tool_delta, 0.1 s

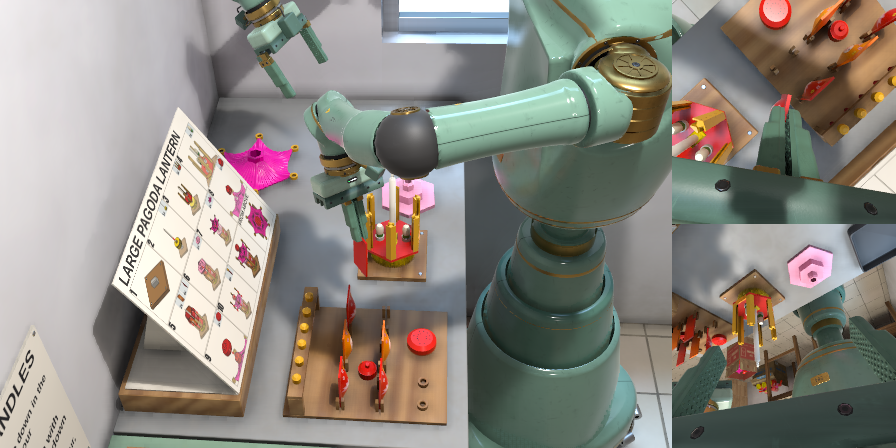R -106 924 1348, 47 85 -24, 48 -2 88, 110. L -14 1048 1048, 17 93 -33, -87 -1 -49, 2. Base. Camera 1220, -4 70 71, 100 5 0

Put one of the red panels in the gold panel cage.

R500500500 L475500471512501471499 B500500500
